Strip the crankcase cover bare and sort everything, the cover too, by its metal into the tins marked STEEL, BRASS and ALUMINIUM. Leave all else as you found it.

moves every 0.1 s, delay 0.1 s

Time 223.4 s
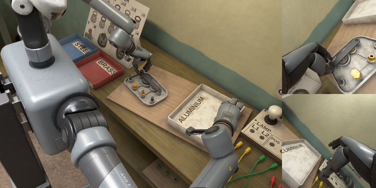C546 R577696406532585543537448577096t517487622i529606623m506607625r482607621e507657294 L504726505500600500409500459024t517474624i525433624m506433624r487460567e416626521

L500503500500508500500t500494500i500504500m500505500
Li500504500
Lt500495500i500505500m500505500
Lt500500499i500505500m500505500
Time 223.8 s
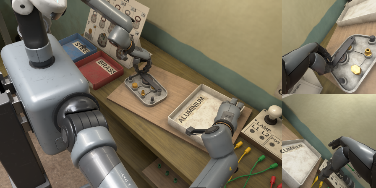C546 R577696406532585543537448577096t517487622i529606623m506607625r482607621e507656294 L505727505500600501405500469015t517469624i525438625m506438624r487460567e415625521

Li500505500m500505500
Lt500501500i500505500m500505500
Lt501496499i500501499m500501499
L499500500t501489497i500502498m500502498r500500498
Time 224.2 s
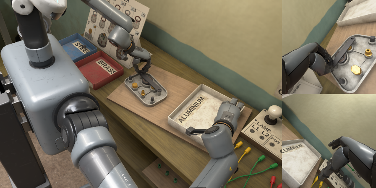C546 R578696406532585543537448577096t517487622i529606623m506607625r482607621e507656294 L505727505500600500405500469012t517470624i525442625m506442625r487460567e415625521

Lt502483495i500505498m500504497r500500497
Lm500506497r500500497
Lt501486496i499507498m500507497r500500497
Lr500500497
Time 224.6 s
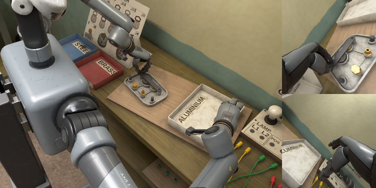C546 R577696406532585543537448577096t517487622i529606623m506607625r482607621e507656294 L504727505500600500405500469009t517467623i525441624m506441624r487460564e415625521

Lr500500497
Lr500500497
L500500500500499500500
L500500501500494500500r500499497
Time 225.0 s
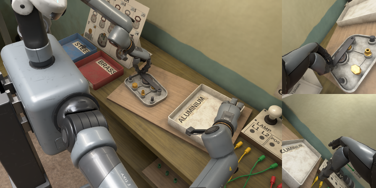C546 R577696406532585543537448577096t517487622i529606623m506607625r482607621e507656294 L504727505500600500405500468009t517467623i525441624m506441624r487460560e415626521

L500500501500487500500t501489497i500505498m500506497e506500500
L500500501500479500500t501491498i500504499m500505498
L501499501500473500500r500499499
L501499501500468500500t501490497
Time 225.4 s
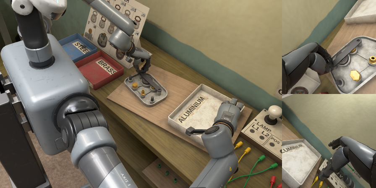C546 R577696405532585543537448577096t517487622i529606623m506607625r482607621e507656294 L504727505500600500415500447010t517467623i525441624m506441624r487459558e417626521

L501500501500464500500t501488496i500505498m500506497r500499499
L501500501501461500500t501486496i500506498m500507497r500499499e533506497
L501499501501458500500
L501499501501453500500
